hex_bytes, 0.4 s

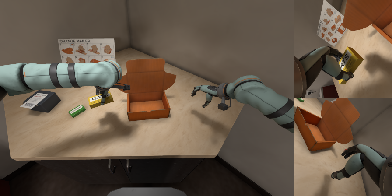R 250 390 387, -9 98 18, -49 -20 85, 60, tips 13 3 105, 18 76 106, 3 76 105. L -210 363 369, -31 94 -16, 45 0 -89, 50, tips 13 -9 104, 18 -71 105, 3 -71 105. Base. Head 0 41. Camera 542, 0 70 72, 100 0 0

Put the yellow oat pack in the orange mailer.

7FD7FD800800800800436800800800800800800800800800C9C81D7808B97F99E591D800800800800800800800800800800800800800800
